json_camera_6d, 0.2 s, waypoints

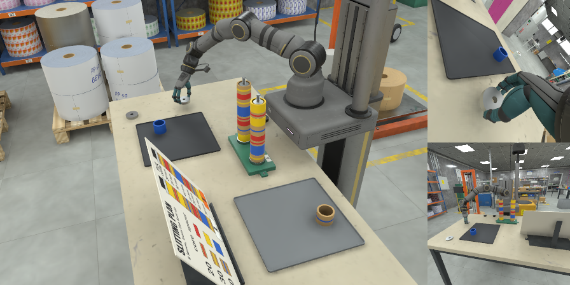R -133 -192 1666, 6 81 59, -68 46 -57, 44, tips 13 10 105, 18 66 105, 3 66 105. Base. Camera 1646, -5 -81 -59
{"arm": {"position": [-0.133, -0.192, 1.666], "rotation": [0.732, 0.367, -0.575, -0.679, 0.461, -0.571], "gripper": 0.044, "thumb": [0.013, 0.010, 0.105], "index": [0.018, 0.066, 0.105], "middle": [0.003, 0.066, 0.105]}, "base": [0.000, 0.000, 0.000]}

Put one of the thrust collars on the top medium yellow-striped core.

{"arm": {"position": [-0.112, -0.211, 1.604], "rotation": [0.799, 0.316, -0.512, -0.599, 0.497, -0.628], "gripper": 0.029, "thumb": [0.015, 0.038, 0.098], "index": [0.017, 0.047, 0.101], "middle": [0.004, 0.057, 0.103]}, "base": [0.000, 0.000, 0.000]}
